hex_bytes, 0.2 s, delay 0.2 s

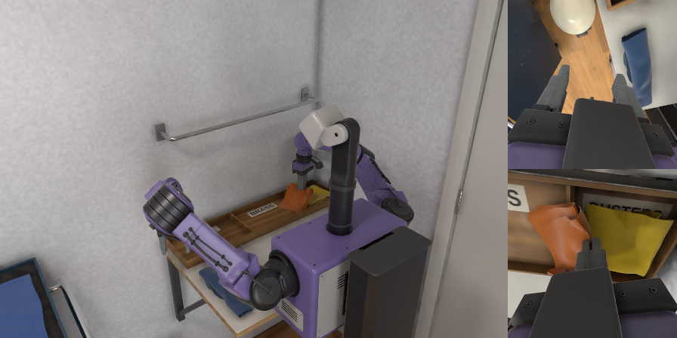R 180 927 1651, -6 100 -4, 62 7 78, 2. L -277 849 1124, 1 100 0, 100 0 9, 64. Base. Camera 1001, -1 45 89, 100 3 0

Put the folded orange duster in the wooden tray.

7C88978027B17E68E4F25800800800800800800527800800800
